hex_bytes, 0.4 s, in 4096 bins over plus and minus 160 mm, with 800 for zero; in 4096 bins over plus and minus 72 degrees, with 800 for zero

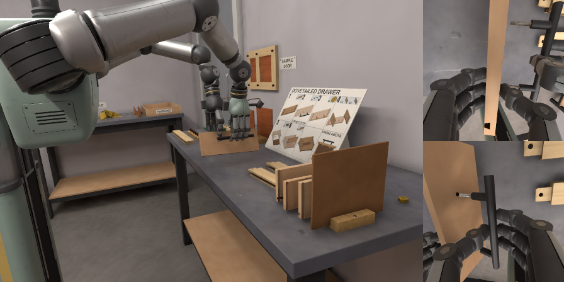R 75 220 1014, -10 98 15, 32 17 -93, 6, tips 0 -13 144, 23 11 146, 0 11 146, -23 11 146. L 11 217 1075, 7 96 -27, 31 -28 -91, 12, tips 0 15 143, 23 -15 146, 0 -15 146, -23 -15 146. Base. Camera 1141, -2 22 97, 100 7 0

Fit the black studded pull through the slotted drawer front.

8087E980980B7F7802FFF8007F280D80080080080080C8038008008007FD804802800800800FFF800800800800800800800800800800800800800800800
